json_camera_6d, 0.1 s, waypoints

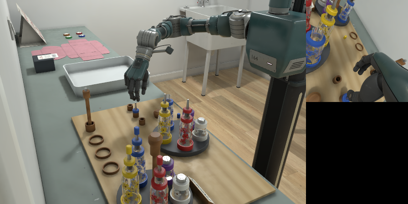R -52 -29 1101, 0 89 46, -43 41 -80, 45, tips 15 17 124, 23 77 125, 6 77 125, -10 40 66, -22 39 60. Base. Camera 621, 0 -88 -47
{"arm": {"position": [-0.052, -0.029, 1.101], "rotation": [0.902, 0.200, -0.383, -0.433, 0.410, -0.803], "gripper": 0.045, "thumb": [0.015, 0.017, 0.124], "index": [0.023, 0.077, 0.125], "middle": [0.006, 0.077, 0.125], "ring": [-0.010, 0.040, 0.066], "little": [-0.022, 0.039, 0.060]}, "base": [0.000, 0.000, 0.000]}

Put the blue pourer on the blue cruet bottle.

{"arm": {"position": [-0.070, -0.007, 1.147], "rotation": [0.891, 0.214, -0.401, -0.455, 0.409, -0.791], "gripper": 0.045, "thumb": [0.015, 0.017, 0.124], "index": [0.023, 0.077, 0.125], "middle": [0.006, 0.077, 0.125], "ring": [-0.010, 0.041, 0.065], "little": [-0.021, 0.039, 0.059]}, "base": [0.000, 0.000, 0.000]}
